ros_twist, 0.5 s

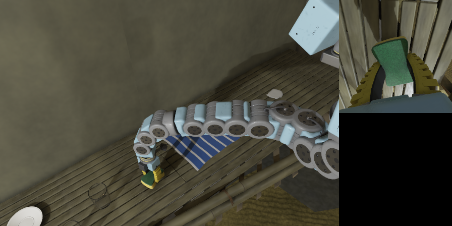R 676 326 59, 0 0 -100, -94 -33 0, 43. Base. Camera -22 582 1046, 66 -37 -65, -56 -82 -10

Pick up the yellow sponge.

twist: {linear: {x: 0.038, y: -0.041, z: 0.069}, angular: {x: -0.01, y: -0.01, z: 1.25}}
gripper: {position: 0.040}
cmd_vel: {linear: {x: 0.000, y: 0.000}, angular: {z: 0.000}}
